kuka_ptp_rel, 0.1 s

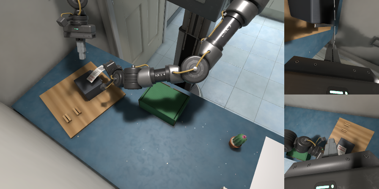R joints 90 33 -80 104 -71 -18 -58, 623 -135 325, 47 32 -82, 56 -83 -1, 0. L joints 58 3 -76 59 -44 18 -55, 524 -164 132, -15 -88 -46, -8 -45 89, 0. Torso joints 892. Base. Camera 815 395 857, -35 -36 -86, -67 74 -4

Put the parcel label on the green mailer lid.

R: PTP_REL {A1 0.20, A2 -0.24, A3 -0.19, A4 -0.03, A5 -0.31, A6 -0.21, A7 0.08}
R: GRIP(2.1)
L: PTP_REL {A1 -2.50, A2 2.70, A3 1.64, A4 6.22, A5 1.79, A6 -5.72, A7 2.70}
L: GRIP(3.7)
